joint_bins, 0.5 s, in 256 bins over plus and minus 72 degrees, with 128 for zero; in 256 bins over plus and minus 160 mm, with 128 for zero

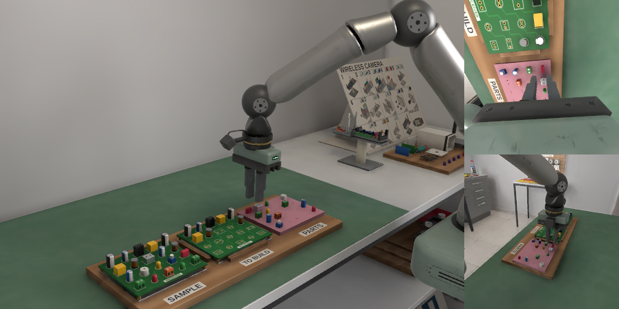R joints -36 34 10 93 -7 54 -42, 443 381 923, 0 0 -100, 100 0 0, 20. Torso joints 478. Camera -306 1200 1397, 67 -67 -32, -70 -72 3

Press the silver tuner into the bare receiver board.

130 127 128 132 128 124 126 46 128
